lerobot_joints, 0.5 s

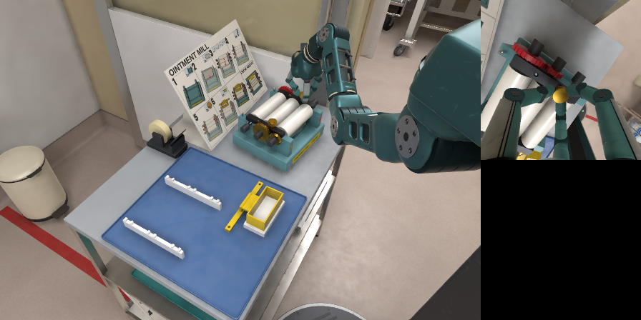R joints 18 46 74 27 -89 131, 643 -150 157, 7 -12 -99, -82 -58 1, 19, tips 0 -20 150, 16 9 150, -13 8 149. Torso joints 680. Base. Camera -151 412 825, 64 -27 -72, -39 -92 0
{"j1.pos": 18.4, "j2.pos": 46.3, "j3.pos": 74.4, "j4.pos": 26.5, "j5.pos": -89.4, "j6.pos": 130.8, "grip.pos": 13, "thumb_x.pos": 0.0, "thumb_y.pos": -20.2, "thumb_z.pos": 149.7, "index_x.pos": 15.8, "index_y.pos": 9.1, "index_z.pos": 150.1, "middle_x.pos": -13.5, "middle_y.pos": 7.8, "middle_z.pos": 148.7, "t1.pos": 679.6, "forward.pos": 0.0, "left.pos": 0.0, "turn_left.pos": 0.0}

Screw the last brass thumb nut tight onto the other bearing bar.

{"j1.pos": 18.4, "j2.pos": 46.2, "j3.pos": 74.6, "j4.pos": 26.8, "j5.pos": -89.1, "j6.pos": 130.7, "grip.pos": 14, "thumb_x.pos": 0.0, "thumb_y.pos": -21.4, "thumb_z.pos": 148.9, "index_x.pos": 16.9, "index_y.pos": 9.2, "index_z.pos": 150.3, "middle_x.pos": -14.7, "middle_y.pos": 7.9, "middle_z.pos": 149.0, "t1.pos": 679.7, "forward.pos": 0.0, "left.pos": 0.0, "turn_left.pos": 0.0}
